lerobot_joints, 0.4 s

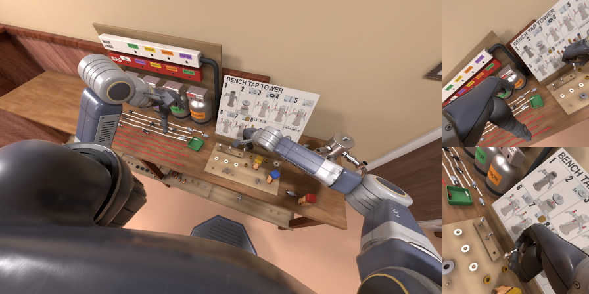R joints 20 58 -92 86 32 -57 46, 507 40 904, 1 1 -100, 87 50 1, 0, tips 18 36 106, 19 54 108, 7 44 66, -10 40 59, -21 40 53. L joints 74 58 -50 130 60 -108 27, 382 297 1130, 0 0 -100, -100 0 0, 96, tips 15 12 123, 21 -106 124, 4 -106 125, -13 -107 122, -28 -104 102. Torso joints 660. Base. Camera 99 25 1507, 50 18 -85, 33 -94 0
{"right_j1.pos": 20.0, "right_j2.pos": 58.0, "right_j3.pos": -92.0, "right_j4.pos": 85.7, "right_j5.pos": 32.0, "right_j6.pos": -57.3, "right_j7.pos": 46.0, "right_grip.pos": 0, "right_thumb_x.pos": 18.0, "right_thumb_y.pos": 35.9, "right_thumb_z.pos": 105.5, "right_index_x.pos": 18.9, "right_index_y.pos": 53.7, "right_index_z.pos": 107.9, "right_middle_x.pos": 6.6, "right_middle_y.pos": 43.6, "right_middle_z.pos": 66.4, "right_ring_x.pos": -9.7, "right_ring_y.pos": 40.0, "right_ring_z.pos": 59.1, "right_little_x.pos": -21.2, "right_little_y.pos": 39.8, "right_little_z.pos": 53.4, "left_j1.pos": 74.3, "left_j2.pos": 57.8, "left_j3.pos": -49.9, "left_j4.pos": 129.7, "left_j5.pos": 60.1, "left_j6.pos": -108.1, "left_j7.pos": 26.6, "left_grip.pos": 100, "left_thumb_x.pos": 15.0, "left_thumb_y.pos": 12.0, "left_thumb_z.pos": 123.1, "left_index_x.pos": 21.1, "left_index_y.pos": -105.7, "left_index_z.pos": 124.2, "left_middle_x.pos": 4.0, "left_middle_y.pos": -106.2, "left_middle_z.pos": 125.3, "left_ring_x.pos": -12.5, "left_ring_y.pos": -106.9, "left_ring_z.pos": 121.5, "left_little_x.pos": -28.1, "left_little_y.pos": -104.4, "left_little_z.pos": 102.2, "t1.pos": 659.7, "forward.pos": 0.0, "left.pos": 0.0, "turn_left.pos": 0.0}

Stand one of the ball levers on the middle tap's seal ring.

{"right_j1.pos": 39.6, "right_j2.pos": 65.6, "right_j3.pos": -90.7, "right_j4.pos": 101.3, "right_j5.pos": 45.2, "right_j6.pos": -62.4, "right_j7.pos": 35.5, "right_grip.pos": 0, "right_thumb_x.pos": 18.3, "right_thumb_y.pos": 41.0, "right_thumb_z.pos": 103.2, "right_index_x.pos": 20.1, "right_index_y.pos": 47.3, "right_index_z.pos": 104.4, "right_middle_x.pos": 6.6, "right_middle_y.pos": 43.6, "right_middle_z.pos": 63.9, "right_ring_x.pos": -9.7, "right_ring_y.pos": 41.4, "right_ring_z.pos": 57.0, "right_little_x.pos": -21.2, "right_little_y.pos": 40.9, "right_little_z.pos": 51.7, "left_j1.pos": 74.3, "left_j2.pos": 57.7, "left_j3.pos": -49.9, "left_j4.pos": 129.7, "left_j5.pos": 60.1, "left_j6.pos": -108.0, "left_j7.pos": 26.6, "left_grip.pos": 100, "left_thumb_x.pos": 15.0, "left_thumb_y.pos": 12.0, "left_thumb_z.pos": 123.1, "left_index_x.pos": 21.1, "left_index_y.pos": -105.7, "left_index_z.pos": 124.2, "left_middle_x.pos": 4.0, "left_middle_y.pos": -106.2, "left_middle_z.pos": 125.3, "left_ring_x.pos": -12.5, "left_ring_y.pos": -106.9, "left_ring_z.pos": 121.5, "left_little_x.pos": -28.1, "left_little_y.pos": -104.4, "left_little_z.pos": 102.2, "t1.pos": 660.1, "forward.pos": 0.0, "left.pos": 0.2, "turn_left.pos": 0.0}
